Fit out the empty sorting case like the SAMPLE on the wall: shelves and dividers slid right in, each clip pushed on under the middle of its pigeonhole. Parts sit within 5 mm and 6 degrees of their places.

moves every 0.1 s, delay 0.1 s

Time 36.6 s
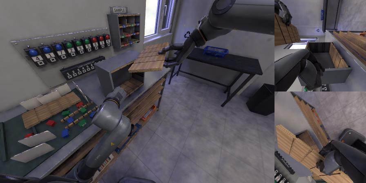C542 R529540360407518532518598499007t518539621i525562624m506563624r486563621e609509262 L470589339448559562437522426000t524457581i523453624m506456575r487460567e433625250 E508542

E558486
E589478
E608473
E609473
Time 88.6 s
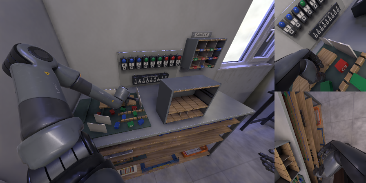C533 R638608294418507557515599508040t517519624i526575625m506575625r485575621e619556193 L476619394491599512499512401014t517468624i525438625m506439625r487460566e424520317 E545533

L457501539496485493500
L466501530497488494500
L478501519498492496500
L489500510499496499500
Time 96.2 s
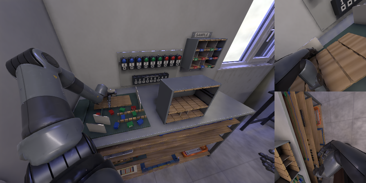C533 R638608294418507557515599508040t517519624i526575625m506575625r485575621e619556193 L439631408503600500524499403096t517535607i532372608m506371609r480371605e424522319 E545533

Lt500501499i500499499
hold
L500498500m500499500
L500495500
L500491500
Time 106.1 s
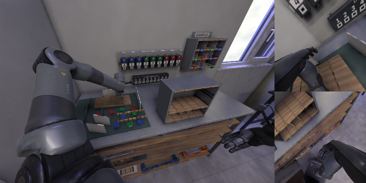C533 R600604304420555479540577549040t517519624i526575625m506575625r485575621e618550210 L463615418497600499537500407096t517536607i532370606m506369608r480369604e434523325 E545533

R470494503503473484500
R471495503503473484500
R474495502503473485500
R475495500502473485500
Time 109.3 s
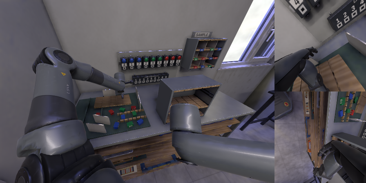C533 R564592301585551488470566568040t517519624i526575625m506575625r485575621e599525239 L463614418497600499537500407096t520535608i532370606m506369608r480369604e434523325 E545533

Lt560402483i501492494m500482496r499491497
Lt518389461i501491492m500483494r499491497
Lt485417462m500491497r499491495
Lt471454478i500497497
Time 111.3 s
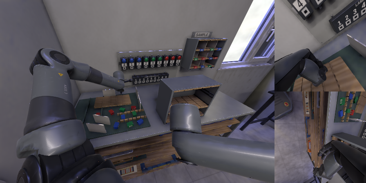C533 R564592301585551489470566568040t517519624i526575625m506575625r485575621e599525239 L462611420500600501538501407000t535453586i522467616m506456575r487460567e431524324 E545533

L499488505503500497500t493505496
L500488506503501496500t496502497i501493503
L502488506502501495500t498501498e489507498
L504489506502500494500t498500498i500499501e488510498
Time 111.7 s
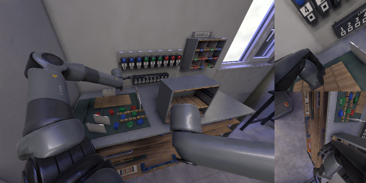C533 R564593301585551489470566568040t517519624i526575625m506575625r485575621e599525239 L463606423505600504537502407000t528458582i523454623m506456575r487460567e427525323 E545533

L507490506502501494500t498499499e489512499
L510491506502502494500t497499499i500501500e490514500
L515491505502503493500t498499499i500499500e491516501
L521492504502504493500t498499499i500499500e492520503
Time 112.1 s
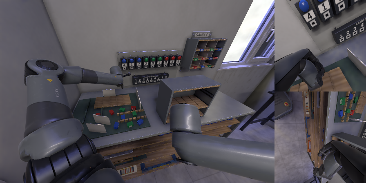C533 R564593301585551489470566568040t517519624i526575625m506575625r485575621e599526239 L468602426516598507535501406000t525458581i523454623m506456575r487460567e422532323 E545533

L527492504502505493500e496520506
L532493504501506493500e500519508
L540491503502508493500t500499500e503519509
L545489501502509493500i500501500e507518511
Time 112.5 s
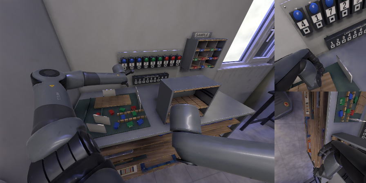C533 R564593301586551489470566568040t517519624i526575625m506575625r485575621e599526239 L480599427526596507527500404000t524457581i524452624m506456575r487460567e421539325 E545533

L551487499502510493500e511518513
L557484497503511494500e515518515
L561480494503512494500e518514515
L564476490504513495500e521509515
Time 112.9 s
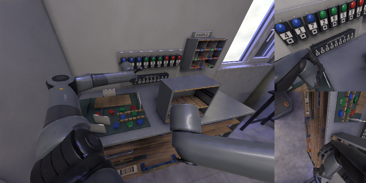C533 R564593301586551489470566568040t517519624i526575625m506575625r485575621e599525239 L507591426537593505509502400000t524456581i523453624m506456575r487460567e428549333 E545533

L565473487505513496500e524506515
Re499498500 L566469484506514497500e526504516
L566465480506514497500e529499514
L563463477507514498500e528497512
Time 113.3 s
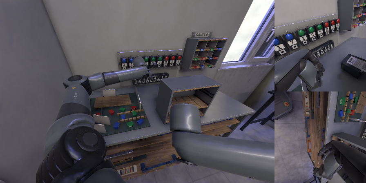C533 R564593301586550489470567568040t517519624i526575625m506575625r485575621e599525239 L533580420541591504491509401000t524456581i523453624m506456575r487460567e436551338 E545533

L560461474508514499500e530495511
R500500500 L557459472508513499500e530490509
L552460471509512499500e526488506
L548460469509512500500e525485504
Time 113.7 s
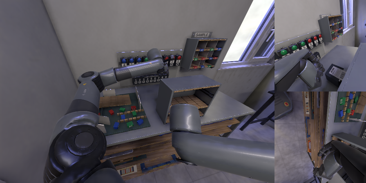C533 R564593301586551488470567568040t517519624i526575625m506575625r485575621e599525239 L559563409543590506471521407000t524456581i523453624m506456575r487460567e449548343 E545533

L542464469509510500500e525484503
L537465470509509500500e521485501
L531468472508509501500e519486500
L527471474508508501500e517487499
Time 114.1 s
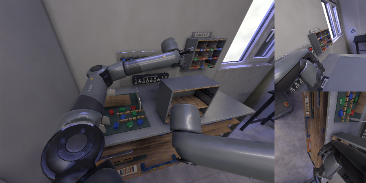C533 R564593302586551488470566568040t517519624i526575625m506575625r485575621e599525239 L577547396544589512457533416000t524456581i523453624m506456575r487460567e460541344 E545533

L522476477507506501500e513488498
L518479480506505500500e511489498
L513484484504504500500e509493499
L509489488503502500500e507494499
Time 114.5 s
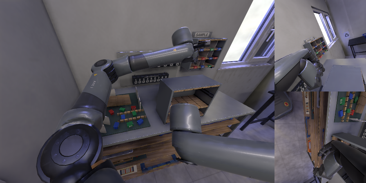C533 R564593302585551488470566568040t517519624i526575625m506575625r485575621e599525239 L586536386544588517449540424000t524456581i523453624m506456575r487460567e467536344 E545533

L505493493502501500500
L502496497501501500500
hold
L500500500
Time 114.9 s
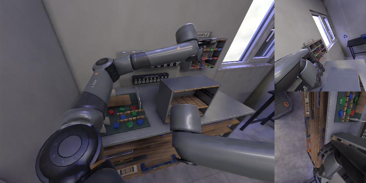C533 R564593301585551489470566568040t517519624i526575625m506575625r485575621e599525239 L589534383544588519448542426000t524456581i523453624m506456575r487460567e469534343 E545533

hold
hold
Le503507502
Le507518504
Le512527505
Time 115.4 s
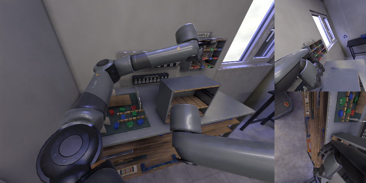C533 R564593302585551489470566568040t517519624i526575625m506575625r485575621e599525239 L589534383544588519448542426000t524456581i523453624m506456575r487460567e469535344 E545533

Le514531504
Le517533503
Le520532501
Le521531497
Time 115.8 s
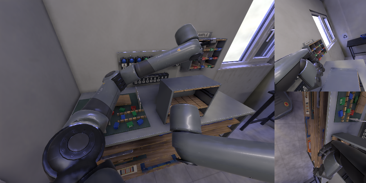C533 R564593301586551489470566568040t517519624i526575625m506575625r485575621e599526239 L589535383545588518448542426000t524456581i523453624m506456575r487460567e475549345 E545533

L500501500e524532495
Le527528493
Le529527490
L500500500e530526487
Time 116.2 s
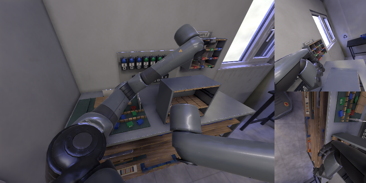C533 R564593301585551489470566568040t517519624i526575625m506575625r485575621e599525239 L589534383545588518448542426000t524456581i523453624m506456575r487460567e489564342 E545533

Le532523484
Le532519482
Le532516480
L500501500e526511483
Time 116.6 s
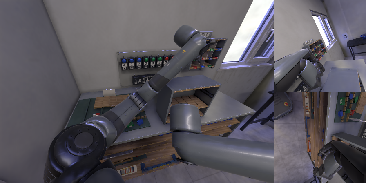C533 R564593302586551489470566568040t517519624i526575625m506575625r485575621e599525239 L588534384545588518447542426000t524456581i523453624m506456575r487460567e499571337 E545533

Le513504491
hold
hold
hold
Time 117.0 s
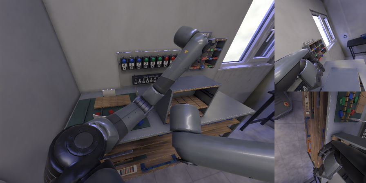C533 R564593302586551489470566568040t517519624i526575625m506575625r485575621e599525239 L588534384545588518447542426000t524456581i523453624m506456575r487460567e506575332 E545533

hold
B501500503
B502500510
L500500500 B504500520
L499500501500499500500 B507500530
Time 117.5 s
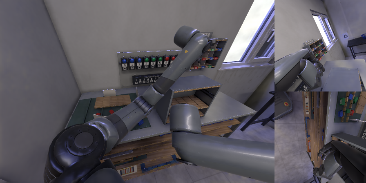C533 R564593302585551489470566568040t517519624i526575625m506575625r485575621e599525240 L588534384544588519447542426000t524456581i523453624m506456575r487460567e506575333 E545533

L498501502 B509500539
R499500502 B510500547
B512501554
L498499500 B514501560
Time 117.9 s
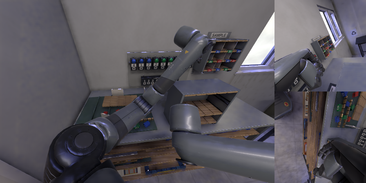C533 R563593302585551489470566568040t517519624i526575625m506575625r485575621e599525242 L588534384544588519448542426000t524456581i523453624m506456575r487460567e504575333 E545533

R499500500500499500500 B515501566
L499500501 B516501571
B517501576
B518501579
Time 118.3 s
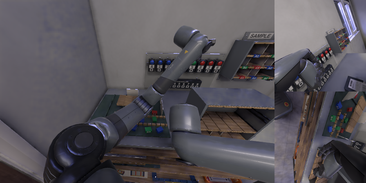C533 R563593302585551489469566568040t517519624i526575625m506575625r485575621e599525243 L588534384544588519448542426000t524456581i523453624m506456575r487460567e503575333 E545533

B518502580
L499500500 B518502582
B518502581
B518502579
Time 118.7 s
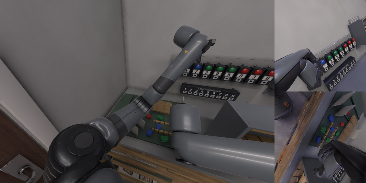C533 R563593302585551489469566568040t517519624i526575625m506575625r485575621e599525239 L588534384544588519448542426000t524456581i523453624m506456575r487460567e505575332 E545533

B518502575
L500499499 B517501573
B516501568
B514501564
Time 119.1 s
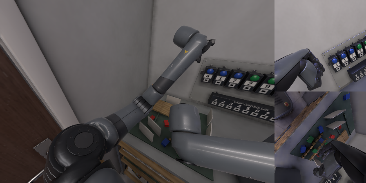C533 R563593302586551489469566568040t517519624i526575625m506575625r485575621e599525239 L588534384544588519448542426000t524456581i523453624m506456575r487460567e506575332 E545533

B513501559
L500499499 B512501551
B510501542
R501500499 B507501533
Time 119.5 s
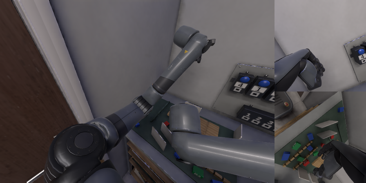C533 R563593302586551489469566568040t517519624i526575625m506575625r485575621e599525239 L588534384544588519448542426000t524456581i523453624m506456575r487460567e506575332 E545533

L501500498 B505501525
L501499497 B504501517
R501499499 L501499498 B502501508
R501500499500501500500
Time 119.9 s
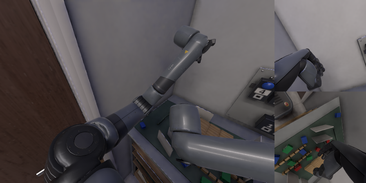C533 R564593302586551489469566568040t517519624i526575625m506575625r485575621e599525239 L588534384544588519448542426000t524456581i523453624m506456575r487460567e506575332 E545533

R501500499
hold
hold
hold
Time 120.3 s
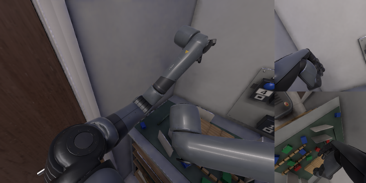C533 R564593302585551488470566568040t517519624i526575625m506575625r485575621e599525239 L588534384544588519448542426000t524456581i523453624m506456575r487460567e506575332 E545533

L500500500
hold
hold
B500500500 E495500
E475500
